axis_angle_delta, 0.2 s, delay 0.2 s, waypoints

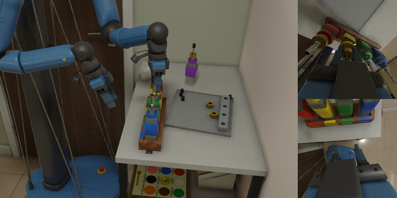R 311 -131 129, 40 14 -91, 32 -95 0, 45. L 450 -18 164, 0 0 -100, 49 -87 0, 33. Base. Camera 770 -1067 807, -26 80 -54, 94 33 2

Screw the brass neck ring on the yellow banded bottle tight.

right position: 0.0 0.0 0.0; rotation: 0.00 0.99 -0.14 0.6
left rotation: 0.00 0.00 -1.00 49.4; gripper: 2.1
base: 0.0 0.0 0.0
